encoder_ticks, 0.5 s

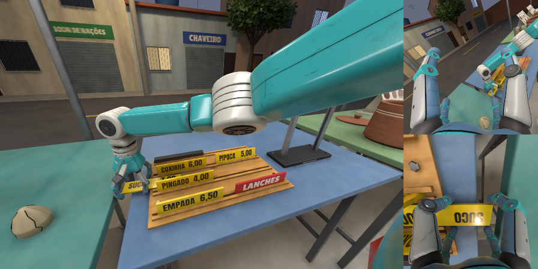R joints 59 8 -53 48 51 -82 22, 533 -76 7, 1 0 -100, 93 37 1, 79, tips 0 -47 123, 46 0 123, 0 46 123, -46 0 123. L joints 17 45 2 132 -89 49 -90, 415 177 395, 46 -88 -7, -82 -46 33, 126, tips 0 73 123, 73 0 123, 0 -73 123, -73 0 123. Torso joints 461. Base. Head -37 25. Camera 151 -55 338, 73 -54 -43, -60 -80 0
2717,2144,1446,2595,2625,1118,2297,79,0,-47,123,46,0,123,0,46,123,-46,0,123,2238,2560,2074,3551,1041,2605,1025,126,0,73,123,73,0,123,0,-73,123,-73,0,123,461,0,0,2048,1632,2337

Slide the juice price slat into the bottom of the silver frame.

2716,2145,1446,2597,2624,1118,2298,64,0,-40,123,37,0,123,0,37,123,-37,0,123,2238,2560,2074,3551,1041,2605,1025,126,0,73,123,73,0,123,0,-73,123,-73,0,123,461,0,0,2048,1633,2337
